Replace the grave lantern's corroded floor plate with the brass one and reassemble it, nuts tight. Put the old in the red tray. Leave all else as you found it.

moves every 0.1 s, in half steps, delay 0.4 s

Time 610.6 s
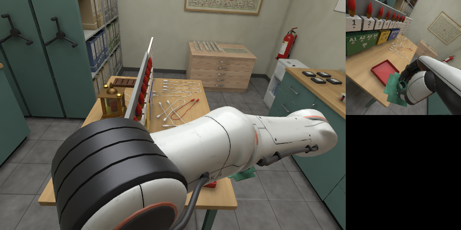C535 R559627366497600505484494599024t521544676i533589678m509590677r486561579l469559572e487540278

R475540539501468502500
R475540539501468502500
R474540542500466500500
R473540540502466499500
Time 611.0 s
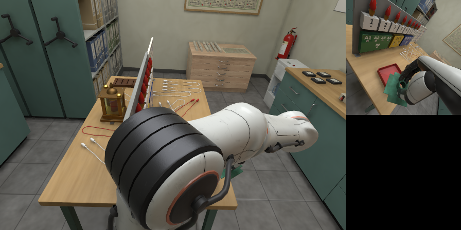C535 R553637375495600504459494591024t521544676i533589678m509590677r486561579l469559572e497542286

R473540540503466501500
R475540539501468502500
R473542540501468502500
R473540540501466502500
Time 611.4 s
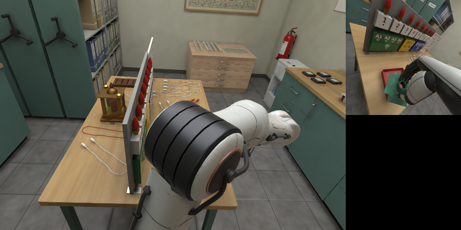C535 R547647384494600502437495577024t521544676i533589678m509590677r486561579l469559572e506546296

R475540539502466499500
R475538539503468501500
R474538537501470502500
R480528529500478500500
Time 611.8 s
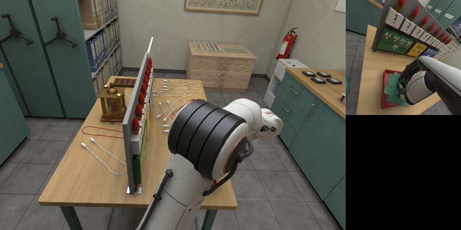C535 R542657394494600501419494559024t521544676i533589678m509590677r486561579l469559572e513552308

R487516517502486499500
R494504506503492501500
hold
hold
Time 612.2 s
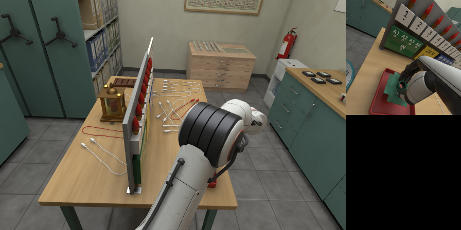C535 R536666403493600500407494536024t521544676i533589678m509590677r486561579l469559572e517561321

R499496498
hold
R507500496501504497500
R512508493501506497500
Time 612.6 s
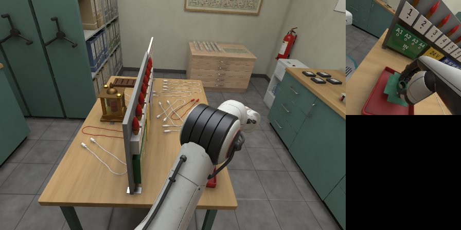C535 R535669405493600499405494529024t521544676i533589678m509590677r486561579l469559572e518564324

R507522493501504497500
R502534496
R499530498
R501520497
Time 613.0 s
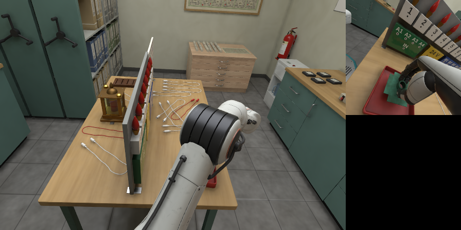C535 R536670405495600500405495531024t521544676i533589678m509590677r486561579l469559572e518563324

hold
R499498498
hold
hold
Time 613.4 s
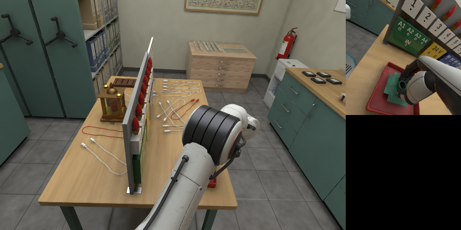C535 R536676404495600500405496532024t521544676i533589678m509590677r486561579l469559572e519565325

hold
R499500498
R499504498
R499508498
R499508498
R499508498
